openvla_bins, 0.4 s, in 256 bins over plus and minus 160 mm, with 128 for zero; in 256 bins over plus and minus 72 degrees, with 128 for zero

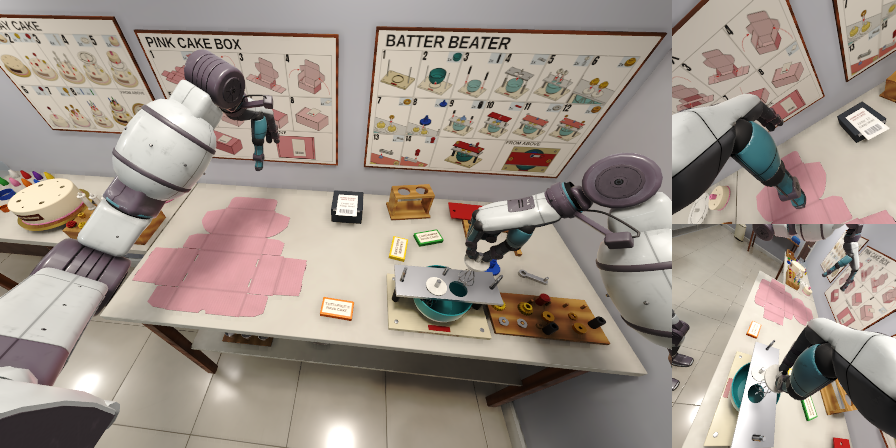R 323 66 580, 1 68 73, -93 -27 26, 0, tips 21 45 153, 24 71 155, 9 55 79. L -199 -211 747, 0 68 73, -12 72 -68, 119, tips 21 13 152, 30 -130 154, 6 -130 154. Base. Camera 748, 0 -68 -73

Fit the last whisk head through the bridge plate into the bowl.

129 136 136 128 128 128 0 128 128 128 128 128 128 128 128 128 128 128 128 128 128 128 255 128 128 128 128 128 128 128 128 128 128 128 128
